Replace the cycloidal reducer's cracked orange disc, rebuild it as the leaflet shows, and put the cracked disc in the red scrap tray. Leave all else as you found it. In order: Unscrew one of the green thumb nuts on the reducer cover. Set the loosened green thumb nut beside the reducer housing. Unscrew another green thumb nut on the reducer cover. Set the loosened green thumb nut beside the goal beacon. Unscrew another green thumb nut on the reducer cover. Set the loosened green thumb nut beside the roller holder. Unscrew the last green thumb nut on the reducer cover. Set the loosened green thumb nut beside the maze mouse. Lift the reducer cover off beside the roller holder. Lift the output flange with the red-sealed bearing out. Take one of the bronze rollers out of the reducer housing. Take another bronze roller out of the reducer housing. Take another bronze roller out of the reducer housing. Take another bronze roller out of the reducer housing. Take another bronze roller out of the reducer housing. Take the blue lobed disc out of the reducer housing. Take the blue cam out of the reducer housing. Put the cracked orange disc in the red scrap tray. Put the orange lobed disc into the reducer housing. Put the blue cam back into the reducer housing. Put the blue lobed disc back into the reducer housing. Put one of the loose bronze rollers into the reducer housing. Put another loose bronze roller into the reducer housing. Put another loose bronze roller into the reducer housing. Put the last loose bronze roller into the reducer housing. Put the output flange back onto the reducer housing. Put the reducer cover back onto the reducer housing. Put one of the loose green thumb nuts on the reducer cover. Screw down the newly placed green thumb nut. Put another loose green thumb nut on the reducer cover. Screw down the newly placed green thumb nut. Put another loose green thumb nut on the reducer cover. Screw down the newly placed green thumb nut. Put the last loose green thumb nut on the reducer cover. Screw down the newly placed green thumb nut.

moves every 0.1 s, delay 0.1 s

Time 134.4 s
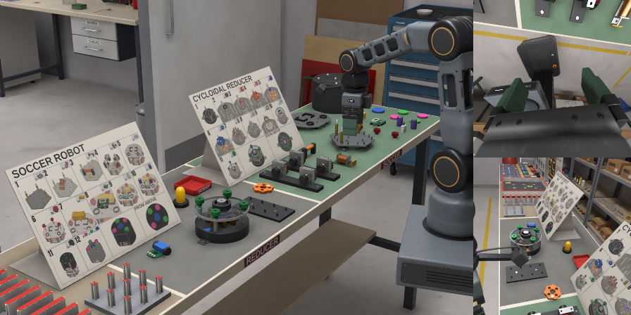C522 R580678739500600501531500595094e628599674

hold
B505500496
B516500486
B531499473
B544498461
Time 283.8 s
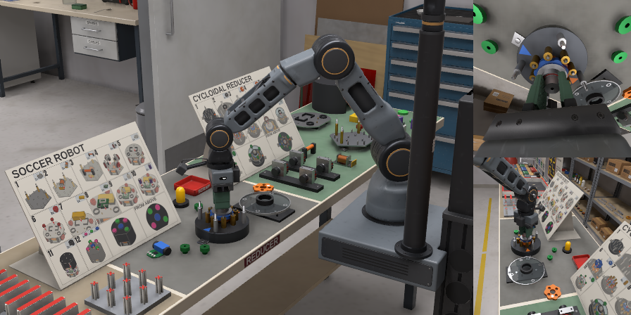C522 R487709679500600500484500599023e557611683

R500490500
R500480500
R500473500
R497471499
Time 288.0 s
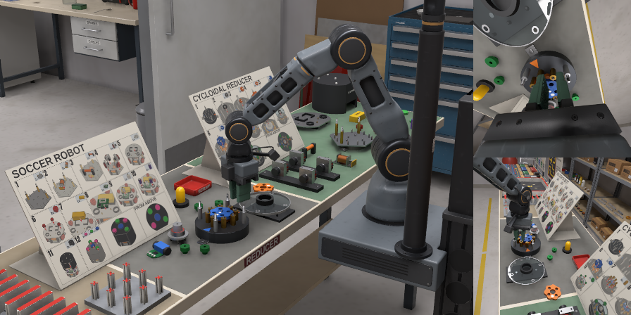C522 R500707683500600500558500418017e567605684

R500509501
R500502500
hold
hold
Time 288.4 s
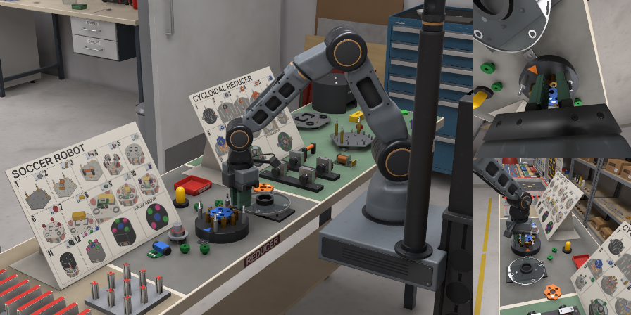C522 R500711683500600500557500418017e565606684

hold
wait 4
R500508500
R500515500
R500512500
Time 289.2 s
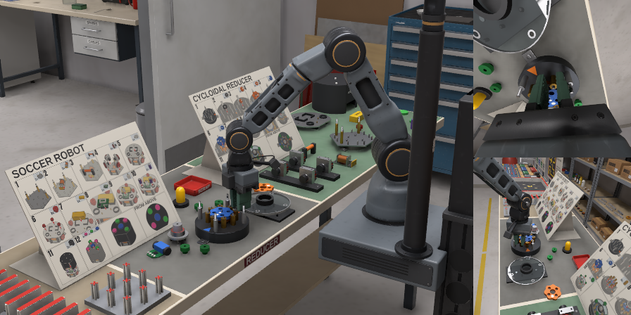C522 R500713683500600500557500418017e564607684

R500503500501500500493
hold
hold
hold
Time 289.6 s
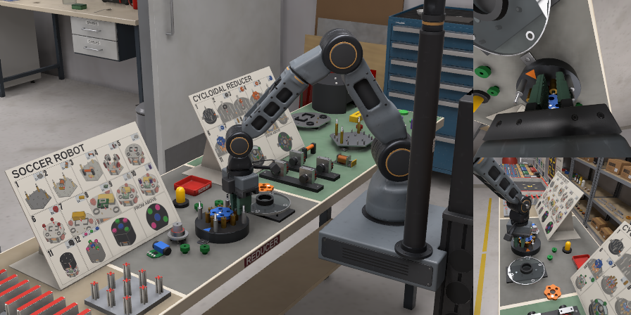C522 R500715683500600500557500418016e562608684

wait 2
R500499501
R500490501
R500480500
R501475500
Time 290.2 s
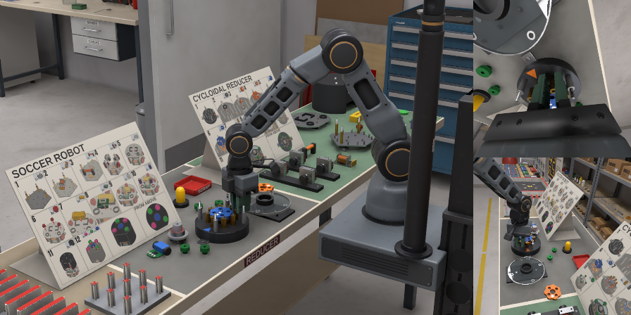C522 R499713683500600500557500418013e563607684

R499473501500496500500
R496470506499479500500
R493469512499461500500
R491476515500451500500
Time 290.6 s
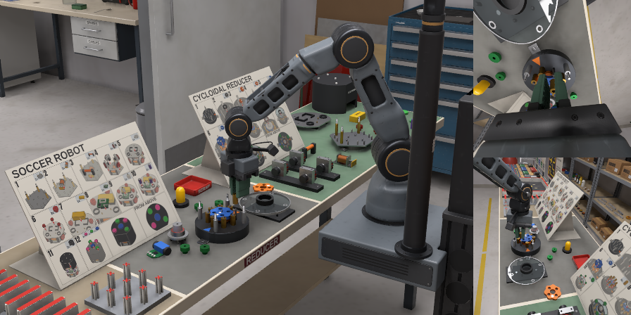C522 R499701684500600500568500427013e570604685

R490484516500445500500
R490491517500442499500
R489495517500442499500
R489500517499442500500
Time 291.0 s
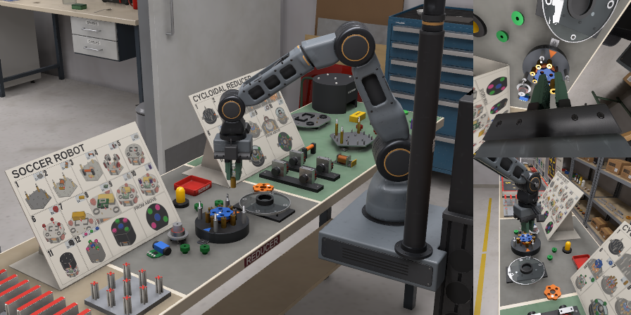C522 R495693691500600500600500498013e570604687

R490506516499442500500
R490513516500443500500
R490522517500443500500
R490537516499445500500
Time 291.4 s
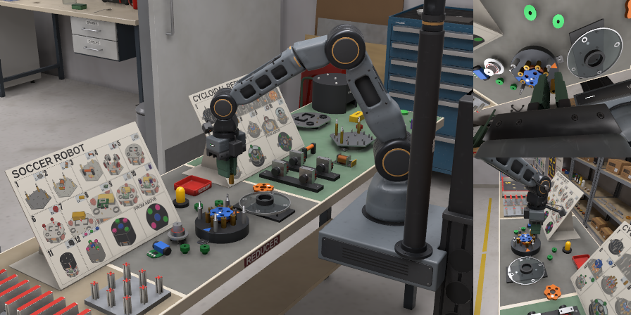C522 R490696699500600500566500575013e565606689

R491548514499451500500
R494548510500467501500
R497540505500484501500
R500528501500493500500
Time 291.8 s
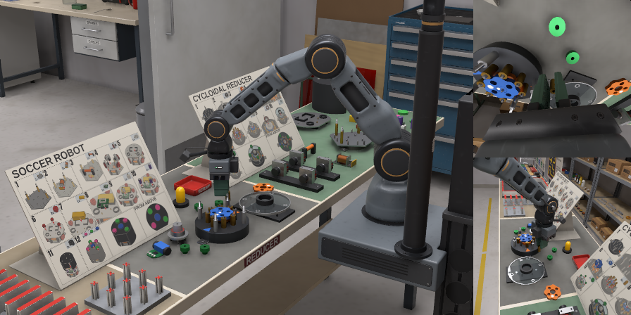C522 R486714705500600500503500600013e554614693

R500517500
R500508500
hold
hold
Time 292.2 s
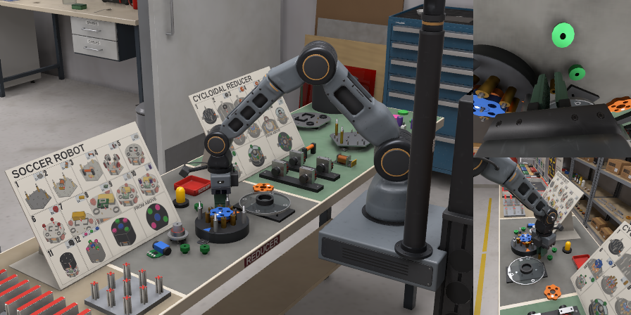C522 R486722705501600500496500600013e549617694

R500501500500500501505
hold
hold
hold
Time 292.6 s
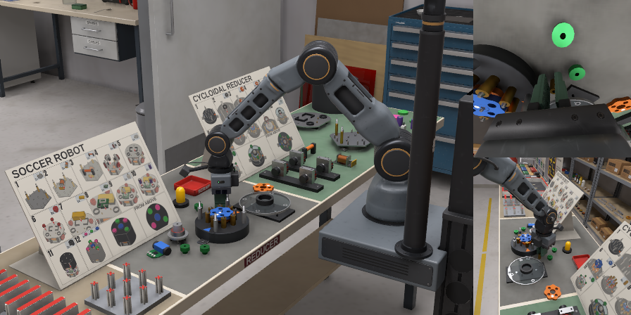C522 R486723705500600500496500600017e550617694

hold
hold
R500496500
R500486500
R500474499501503500500
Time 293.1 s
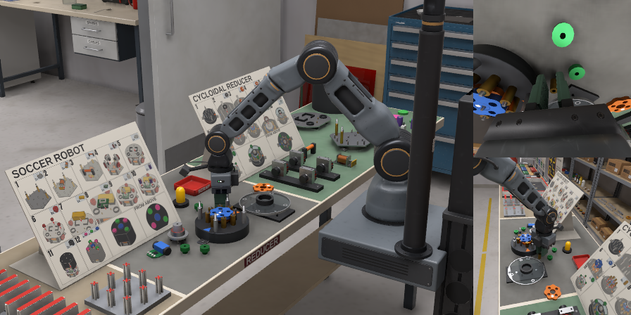C522 R486721705500600500496500600018e550617694

R500463497501509500500
R498457492500522500500
R497457485500539500500
R496467480500551499500
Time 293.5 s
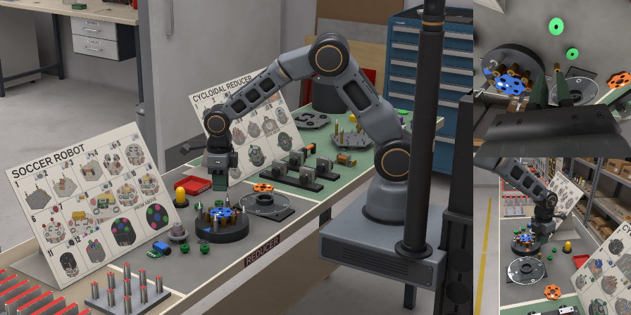C522 R486705703499600500521500598018e557611692

R496484479500555499500
R496503481500551500500
R497520486500539500500
R498528491500524500500
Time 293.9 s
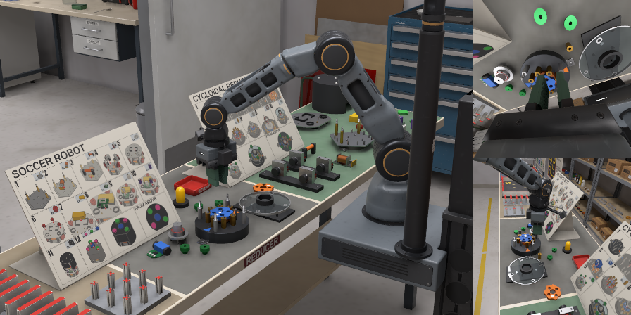C522 R484700694500600500582500557018e559610688

R499528497500510500500
R500519499
R500508500
hold
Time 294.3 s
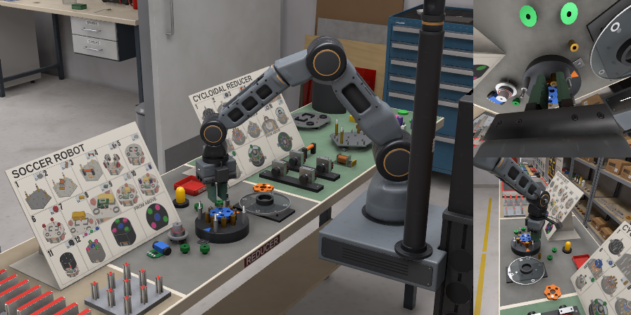C522 R484711692500600500590500544018e554613688

hold
hold
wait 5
R500509500
R501516500500501500500
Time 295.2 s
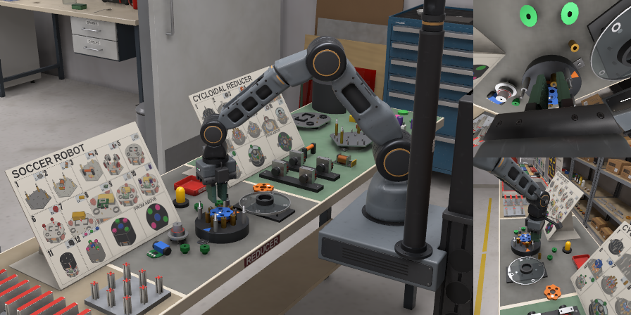C522 R484711692500600500590500544018e554613688

R500512500
R500503500500500500492
hold
hold
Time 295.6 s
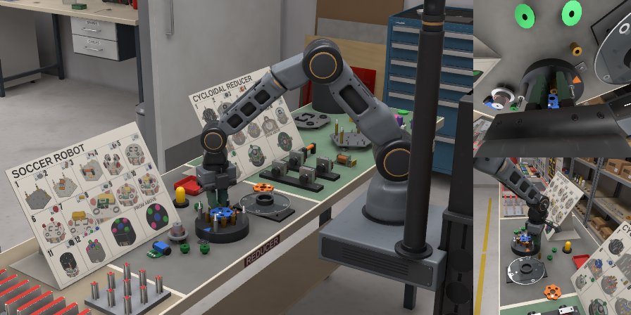C522 R484715692500600500590500544017e552615688

hold
R500499500
R500491500
R500482500
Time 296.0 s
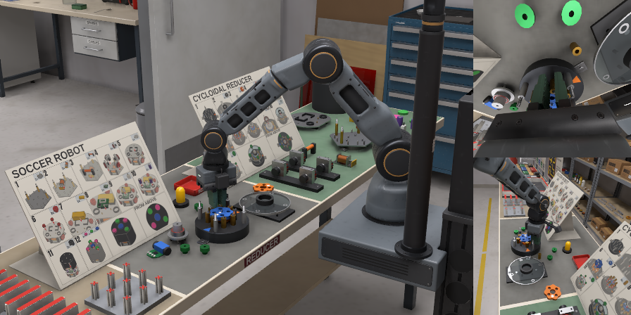C522 R484714692500600500590500544012e552614688

R500477500
R499478502
R496487512500499500500
R492496524500498500500
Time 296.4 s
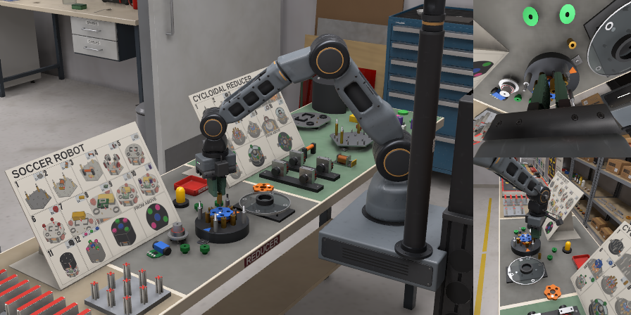C522 R483705693500600500590500544012e556612688

R486504538500496500500
R482509548500495500500
R481519551500495500500
R483527547500496500500
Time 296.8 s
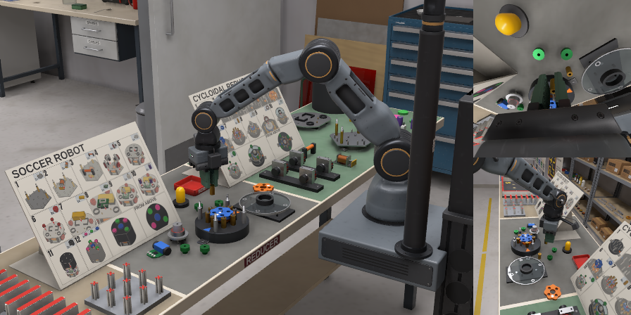C522 R477708711500600500587500549012e551616694

R489530533500497500500
R494529519
R497522507
R499514501
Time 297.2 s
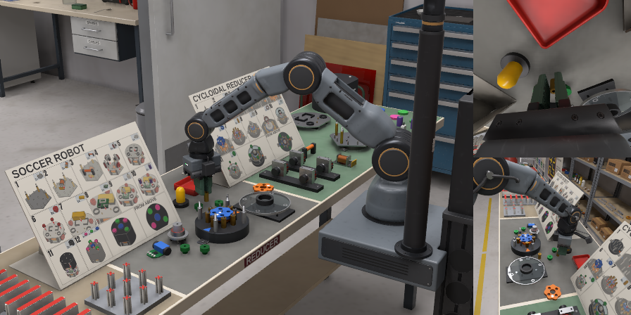C522 R473720723500600500585500552012e543626702

R500507500
hold
hold
R500502500500499500505
hold
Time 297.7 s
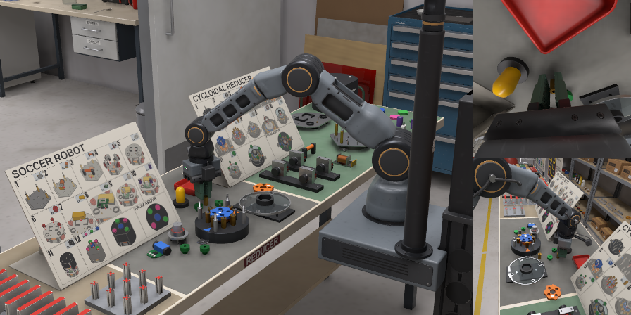C522 R473722723500600500585500552012e541628703

hold
hold
hold
hold
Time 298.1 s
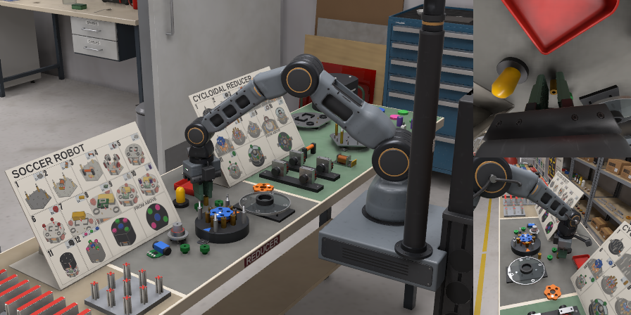C522 R472723724500600500585500553017e541628703

R500494500
R500485500
R502475496500494500500
R504467488500483500500
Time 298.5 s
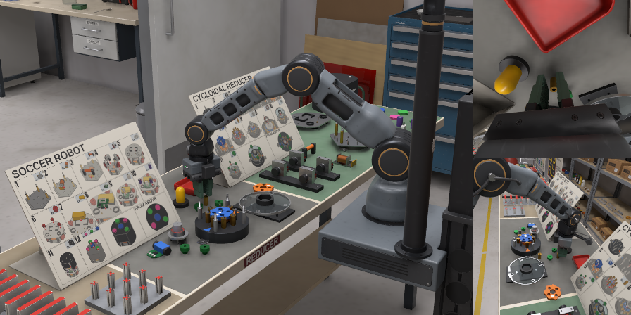C522 R472720724500600500585500553017e542627702

R507466478500468500500
R510471469500454500500
R511478465500446500500
R511483463499444500500
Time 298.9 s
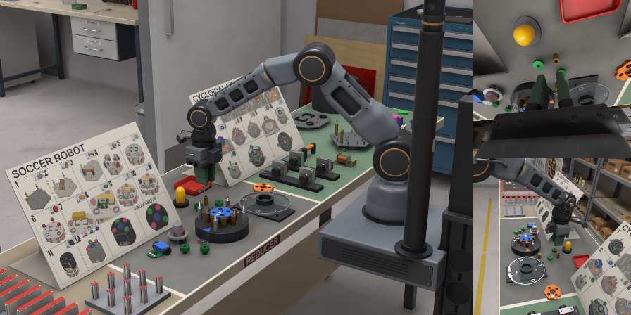C522 R475706715500600500552500585017e549618697

R512486463499443499500
R512489463500444499500
R511492463500443500500
R511494464499444500500
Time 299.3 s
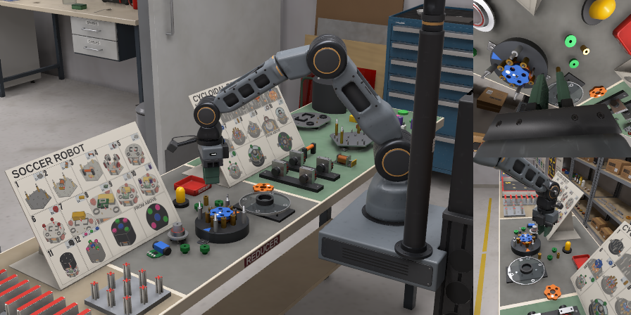C522 R480700698500600500470500595017e556612690

R512495463499443499500
R512496463500444499500
R511499463499443500500
R511503464499444500500
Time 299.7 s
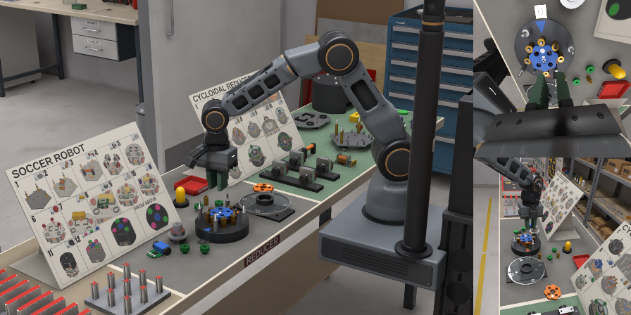C522 R485698682500600501408500540017e561608684

R510510468499451500500
R508521475500462500500
R505527485500476500500
R502526494499490500500
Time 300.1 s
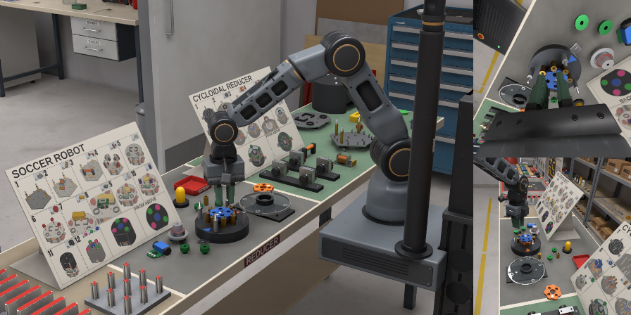C522 R490703668500600501405500468017e561608679

R501518499
R500508501500500500500
hold
hold
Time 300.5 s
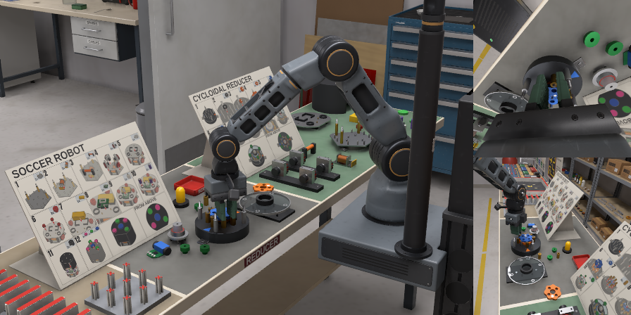C522 R490711666500600500409500459017e558610678

hold
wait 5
R499509500
R499516500
R499512500
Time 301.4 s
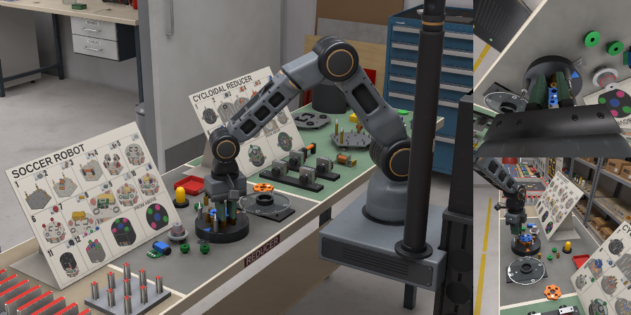C522 R490712666500600500409500459017e557611678

R500504500500500500493
hold
hold
hold
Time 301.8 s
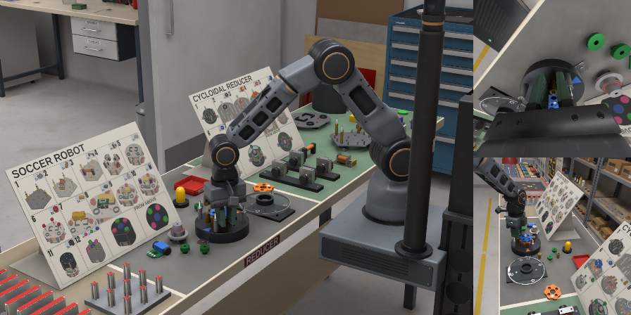C522 R490715666500600500409500459013e556612677

R500498500
R500489500
R500479500
R500472499
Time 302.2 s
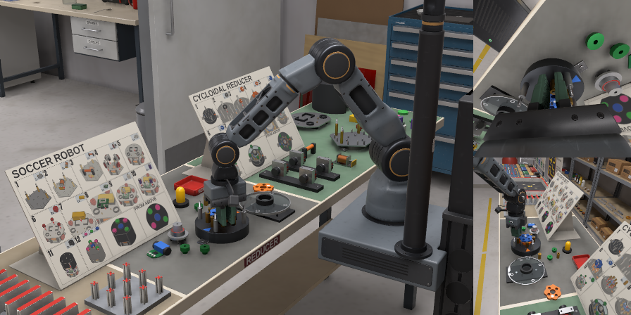C522 R490713666500600500409500460012e557611677

R500471496500501500500
R499475486500505500500
R498485475500509500500
R497511467500512500500
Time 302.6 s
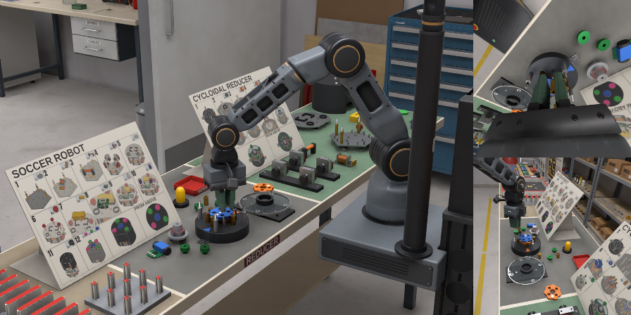C522 R490701664500600500407500463012e562608677

R497536467500512500500
R498547477500509500500
R499545488500505500500
R500533496
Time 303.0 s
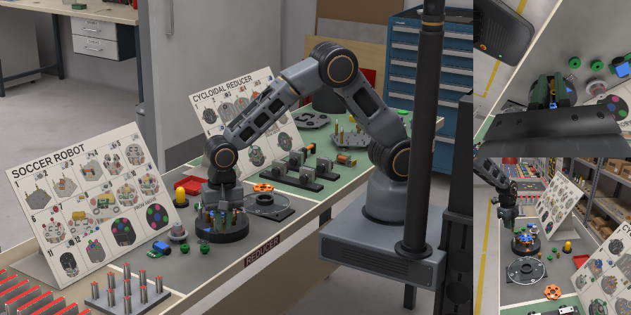C522 R489713651500600500402500478012e555614671

R500521499
R501509500
hold
hold
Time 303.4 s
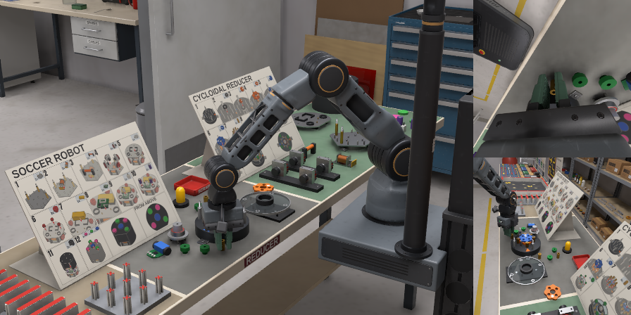C522 R489723650500600500402500480013e550618669

R500501501500500500505
hold
hold
hold
R500499500
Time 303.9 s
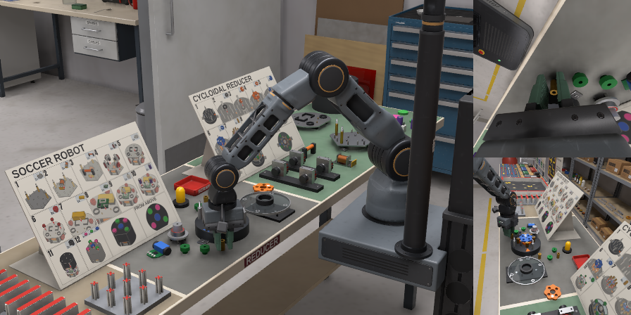C522 R489723650500600500402500480018e550618669

R500491500
R500481500
R499471503500504500500
R496464508500512500500
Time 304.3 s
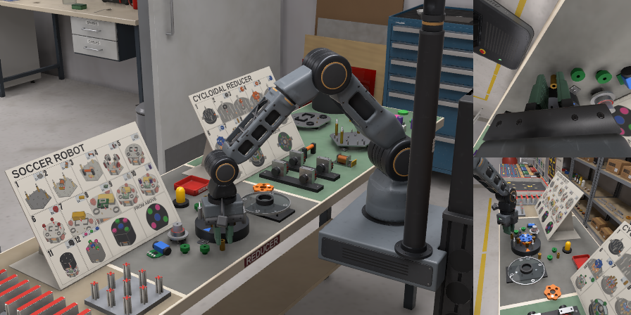C522 R489717650500600500402500480018e552616670

R490461518500527500500
R484461528500542500500
R481471533500550499500
R481483534500552500500
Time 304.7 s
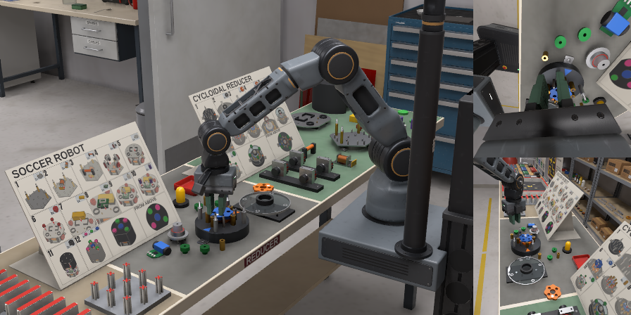C522 R484701659500600500404500528018e557611674

R480495534501553500500
R481505534501552500500
R485517526500541500500
R491525517500527500500
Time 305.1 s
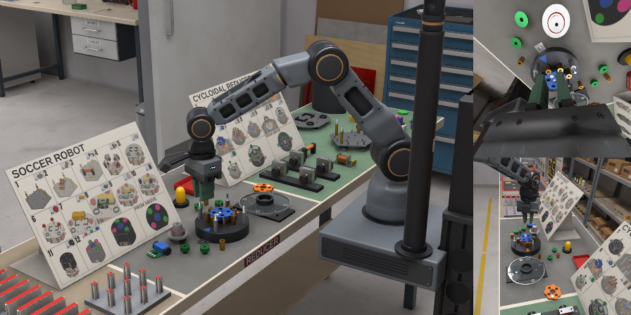C522 R475700674500600500450500587018e553614680

R496526508500513500500
R499522503
R500513500
hold
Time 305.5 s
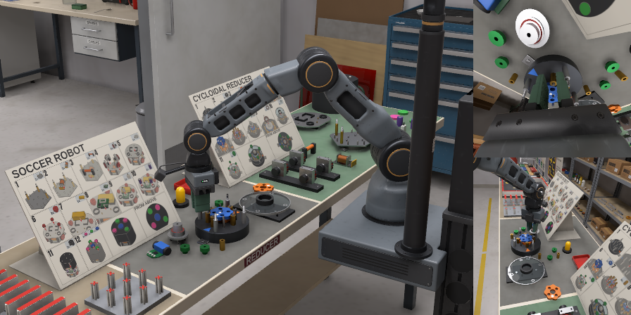C522 R474710677501600500466501594018e548618681

hold
hold
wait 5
R501509500
R501516500
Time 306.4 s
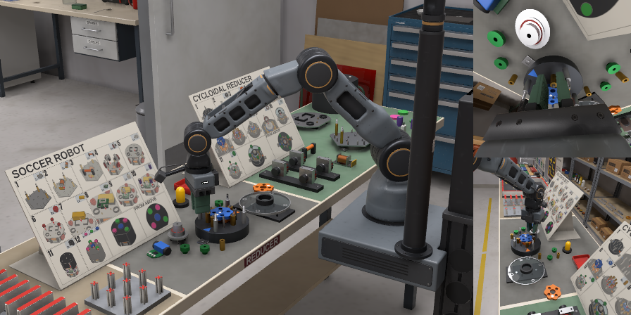C522 R474711677500600500466500594018e547619681

R500512500
R500504500500500500492
hold
hold
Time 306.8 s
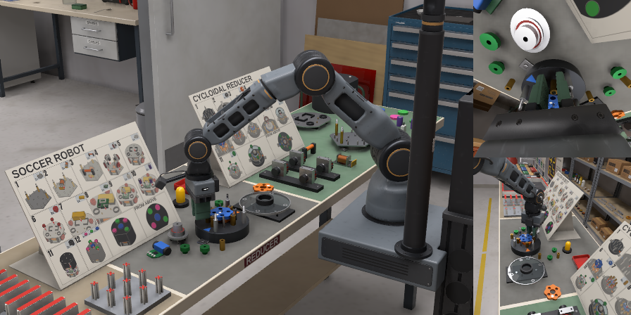C522 R474715677500600500466500594018e546620681

hold
R500498501
R500490500
R501481500
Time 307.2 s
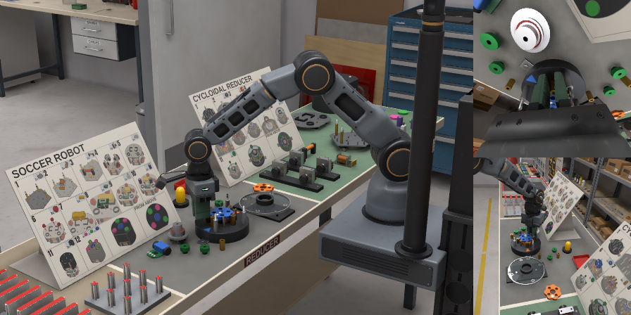C522 R474715677500600500466500594012e546620681

R501477500
R500479497
R496487485
R493496471
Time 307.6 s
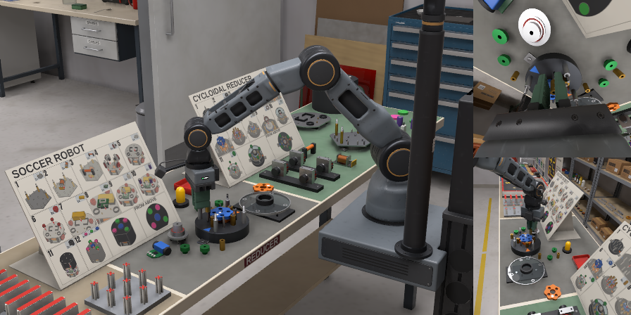C522 R474706676500600500466500594012e549617681

R490504455501499500500
R487509445500498500500
R486517441500498500500
R487525445
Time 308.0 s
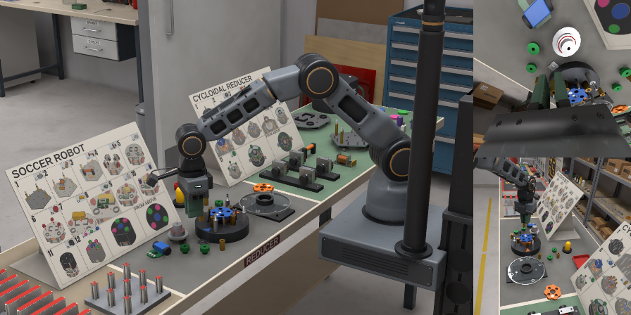C522 R470707658500600500464500593012e545622673

R491530461
R495531477499499500500
R498525490
R499516498
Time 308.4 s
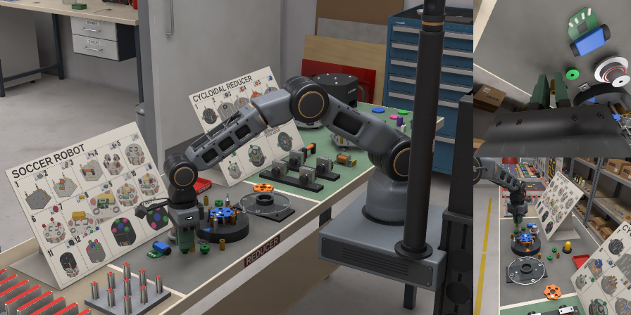C522 R466719640501600500463500593012e538633664

R500508501500500501500
hold
hold
R500502501500500500505
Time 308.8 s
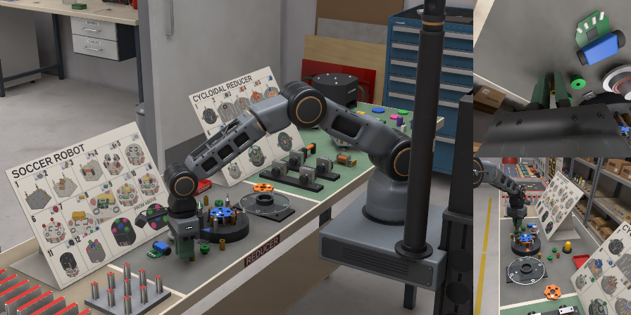C522 R465723639500600500463500593012e537635663

hold
hold
hold
R500499501
R500490500
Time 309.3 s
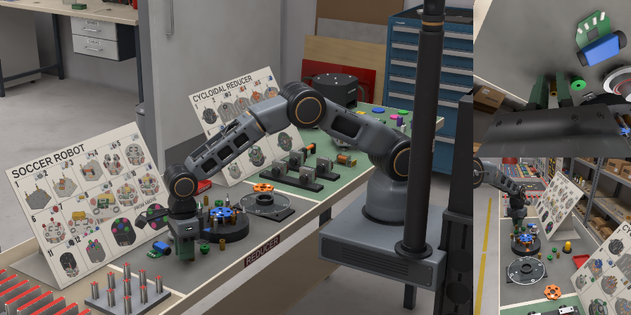C522 R465723639500600500463500593017e537635663

R501480501500499500500
R505470504500492500500
R510465510500483500500
R519465519500468500500
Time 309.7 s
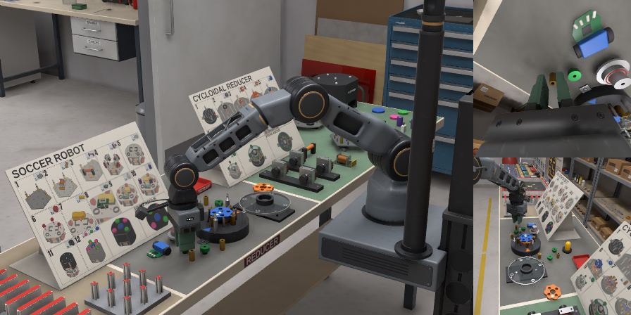C522 R466715640500600500458500591017e540631665

R528467527500453499500
R532474531500446499500
R532482532500445499500
R533488532500444499500
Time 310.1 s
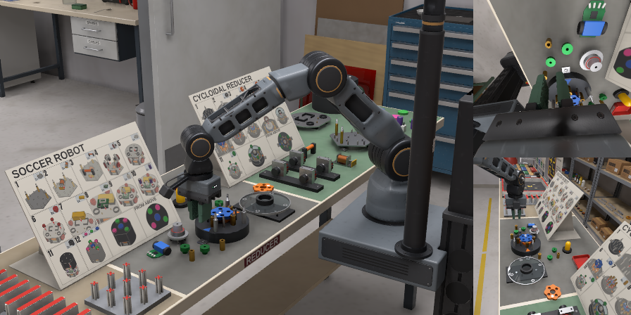C522 R477702651499600500413499549017e551616671

R533492531500446499500
R531498530500447499500
R529504528500450499500
R522516521500463500500
